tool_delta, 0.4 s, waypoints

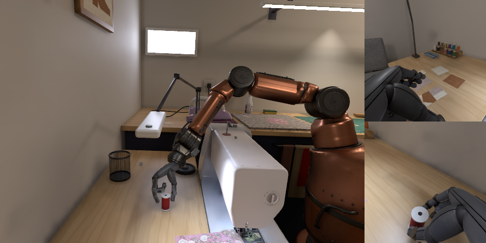R -39 377 594, 15 83 -54, -96 -1 -27, 21, tips 13 16 105, 13 62 105, 5 37 63, -9 34 56. L 359 217 287, -72 68 14, 26 9 96, 81, tips 13 10 103, 18 -89 104, 3 -89 105, -11 -90 102. Camera 1171, 1 22 98, 100 -4 0

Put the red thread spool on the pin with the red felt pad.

R500500500500500500479t500508500i500491500m500500500r500500500 L500500500
